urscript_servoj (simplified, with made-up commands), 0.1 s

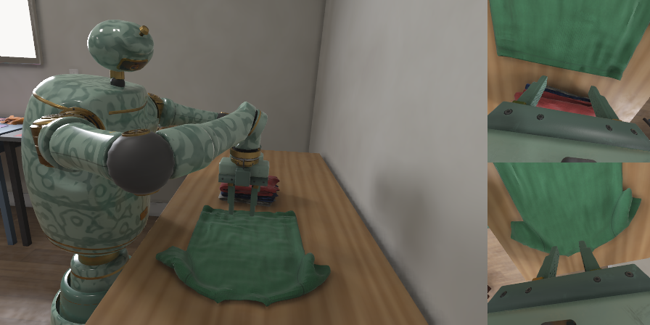R joints 108 44 -89 111 135 -114 16, 470 -180 171, -1 1 -100, 100 -2 -1, 39. L joints 85 38 -75 113 122 -123 25, 461 148 97, 0 -1 -100, -100 0 0, 80. Torso joints 252. Base. Camera 505 -851 501, -5 95 -30, 100 7 5
right: servoj([1.8902, 0.7626, -1.5598, 1.9382, 2.3500, -1.9872, 0.2803])
right: rq_move(165)
left: servoj([1.4825, 0.6637, -1.3040, 1.9688, 2.1350, -2.1446, 0.4283])
left: rq_move(69)
set_torso([0.252])
set_base([0.000, 0.000, 0.0000])

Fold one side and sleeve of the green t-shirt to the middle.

right: servoj([1.8819, 0.7726, -1.5852, 2.0342, 2.3203, -1.9634, 0.3504])
left: servoj([1.4751, 0.6798, -1.3209, 2.0351, 2.1241, -2.1294, 0.4719])
left: rq_move(88)
set_base([0.000, 0.000, -0.0001])
